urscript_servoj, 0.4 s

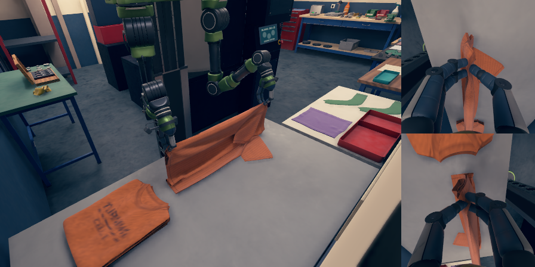R joints 22 -5 140 10 -99 167, 395 -330 225, -5 -1 -100, -100 7 5, 0, tips 0 -8 145, 12 3 146, -12 3 146. L joints 14 -4 139 12 -99 166, 413 283 226, -5 0 -100, 99 -11 -5, 1, tips 0 10 146, 12 -8 146, -12 -7 146. Torso joints 672. Base. Camera 1000 -645 762, -64 51 -58, 64 77 -3
servoj([0.3819, -0.0820, 2.4391, 0.1786, -1.7312, 2.9150]) # right
rq_move(255) # right
set_thumb([0.000, -0.008, 0.145]) # right
set_index([0.012, 0.003, 0.146]) # right
set_middle([-0.012, 0.003, 0.146]) # right
servoj([0.2472, -0.0667, 2.4236, 0.2164, -1.7349, 2.8917]) # left
rq_move(253) # left
set_thumb([0.000, 0.010, 0.146]) # left
set_index([0.012, -0.008, 0.146]) # left
set_middle([-0.012, -0.007, 0.146]) # left
set_torso([0.672])
set_base([0.000, 0.000, 0.0000])

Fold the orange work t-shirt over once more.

servoj([0.3092, 0.0045, 2.1840, 0.1212, -1.6251, 2.9339]) # right
set_thumb([0.000, 0.021, 0.126]) # right
set_index([0.012, -0.020, 0.133]) # right
set_middle([-0.012, -0.021, 0.132]) # right
servoj([0.1991, 0.0186, 2.1695, 0.1659, -1.6251, 2.9111]) # left
rq_move(255) # left
set_thumb([0.000, -0.021, 0.126]) # left
set_index([0.012, 0.016, 0.134]) # left
set_middle([-0.012, 0.016, 0.134]) # left
set_base([0.000, 0.000, -0.0003])
